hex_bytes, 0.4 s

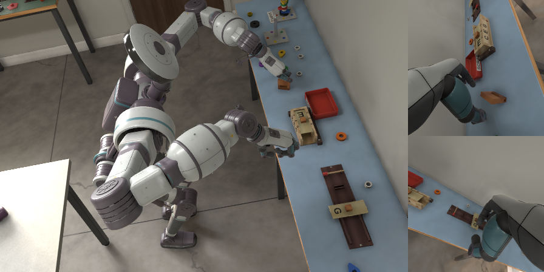R 70 1220 903, 0 100 0, 100 0 1, 15, tips 24 33 133, 26 83 136, 8 54 93. L 152 1410 1519, 41 83 38, -60 -7 79, 46, tips 21 -13 153, 21 -103 155, 9 -54 93. Base. Camera 1510, -12 76 64, 99 16 0

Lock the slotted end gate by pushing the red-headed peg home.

800800800800800800DED8008008008008008008008008007F08147FF9CE943A9F9D6800800800800800800800800800800800800
